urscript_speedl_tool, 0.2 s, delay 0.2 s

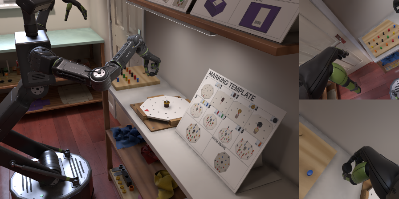R 13 590 1601, 0 100 0, 89 0 45, 16, tips 16 26 124, 15 69 125, 6 45 63, -10 42 56, -22 42 51. L -446 342 1886, 0 100 0, -92 0 -38, 96, tips 15 12 123, 21 -106 124, 4 -106 125, -13 -107 122, -28 -104 102. Base. Camera 685, 0 42 91, 100 0 0

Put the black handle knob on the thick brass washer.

speedl(in_tool([-0.240, -0.030, -0.013, -0.01, 0.01, 0.37]), a=5) # right
rq_move(254) # right
set_thumb([0.000, 0.000, 0.000]) # right
set_index([0.000, 0.000, 0.000]) # right
set_middle([0.000, 0.000, 0.000]) # right
set_ring([0.000, 0.000, 0.000]) # right
set_little([0.000, 0.000, 0.000]) # right
speedl(in_tool([0.000, 0.000, 0.000, 0.00, 0.00, 0.00]), a=5) # left
rq_move(0) # left
set_thumb([0.000, 0.000, 0.000]) # left
set_index([0.000, 0.000, 0.000]) # left
set_middle([0.000, 0.000, 0.000]) # left
set_ring([0.000, 0.000, 0.000]) # left
set_little([0.000, 0.000, 0.000]) # left
set_base([0.000, 0.000, 0.00])
